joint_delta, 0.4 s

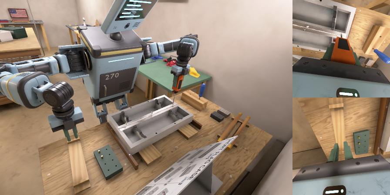R joints 123 75 -101 117 -86 89 -138, 410 -382 158, 1 0 -100, 0 100 0, 17. L joints 137 56 -102 120 108 -91 63, 401 247 238, -1 0 -100, 1 100 0, 42. Torso joints 457. Base. Camera 918 -407 643, -66 53 -54, 59 80 6

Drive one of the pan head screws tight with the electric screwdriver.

R502499501499501501500500 L494503495505490507500490 B500500500
